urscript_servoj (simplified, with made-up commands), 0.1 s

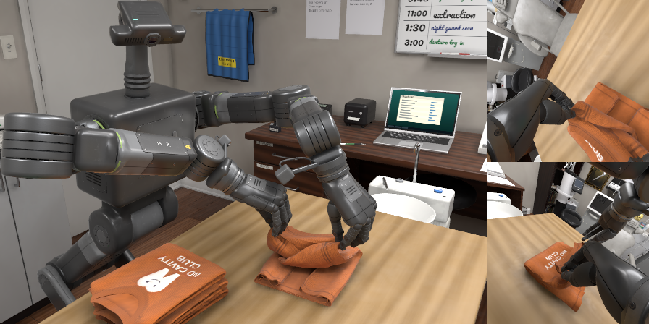R joints 121 40 -116 126 50 -43 91, 457 -29 100, 8 30 -95, 91 37 20, 0, tips 14 41 125, 20 51 126, 2 50 126, -12 47 122, -28 49 109. L joints 106 0 -93 56 76 -84 38, 605 -22 103, -19 30 -93, -94 22 27, 0, tips 16 -38 126, 23 -53 126, 5 -53 126, -13 -47 121, -27 -49 109. Torso joints 223. Base. Camera 882 -752 543, -54 77 -34, 82 57 -2
right: servoj([2.1198, 0.6965, -2.0172, 2.2075, 0.8752, -0.7554, 1.5945])
right: rq_move(255)
right: set_thumb([0.014, 0.041, 0.125])
right: set_index([0.020, 0.051, 0.126])
right: set_middle([0.002, 0.050, 0.126])
right: set_ring([-0.012, 0.047, 0.122])
right: set_little([-0.028, 0.049, 0.109])
left: servoj([1.8440, -0.0070, -1.6260, 0.9859, 1.3247, -1.4718, 0.6581])
left: rq_move(255)
left: set_thumb([0.016, -0.038, 0.126])
left: set_index([0.023, -0.053, 0.126])
left: set_middle([0.005, -0.053, 0.126])
left: set_ring([-0.013, -0.047, 0.121])
left: set_little([-0.027, -0.049, 0.109])
set_torso([0.223])
set_base([0.000, 0.000, 0.0000])

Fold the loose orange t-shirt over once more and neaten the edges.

right: servoj([2.0874, 0.7788, -2.0254, 2.2167, 0.8489, -0.6842, 1.5820])
right: set_thumb([0.020, 0.080, 0.104])
right: set_index([0.019, 0.029, 0.116])
right: set_middle([0.005, 0.037, 0.119])
right: set_little([-0.028, 0.050, 0.109])
left: servoj([1.8401, -0.1121, -1.6504, 0.8541, 1.3134, -1.5029, 0.6010])
left: set_thumb([0.020, -0.080, 0.104])
left: set_index([0.018, -0.028, 0.114])
left: set_middle([0.005, -0.041, 0.120])
set_base([0.000, 0.000, -0.0003])
